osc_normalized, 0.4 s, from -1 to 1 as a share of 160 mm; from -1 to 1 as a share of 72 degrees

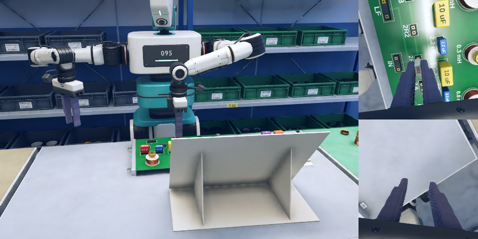R 330 -390 958, 0 0 -100, -69 -73 0, 40. L 374 23 895, 0 0 -100, 100 0 0, 12. Base. Camera 1439 -119 1423, -91 12 -40, 14 99 0

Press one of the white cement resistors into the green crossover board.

[0.000, 0.000, 0.000, 0.000, 0.000, 0.000, 0.37, 0.000, 0.002, -0.076, 0.000, 0.000, 0.000, 1.00, 0.000, 0.000, 0.000]
